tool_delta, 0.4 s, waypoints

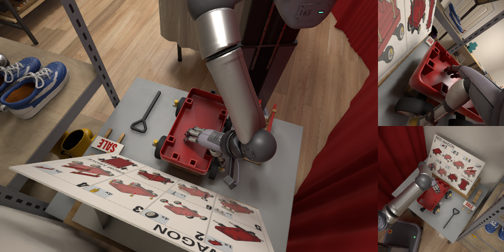R 39 572 256, -9 99 6, -79 -11 60, 81, tips 13 -24 95, 18 101 97, 3 103 97, -11 102 94. Base. Camera 653, 0 86 51, 100 0 0

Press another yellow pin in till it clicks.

R499501518498499500500t500502501i500500500m500497502r500500500 B500500500
